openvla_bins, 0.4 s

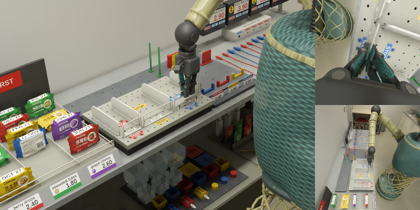R 114 -53 1822, 5 85 52, -65 -37 66, 3. Camera 975, -4 -85 -52

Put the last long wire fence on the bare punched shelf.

128 134 132 128 128 128 0
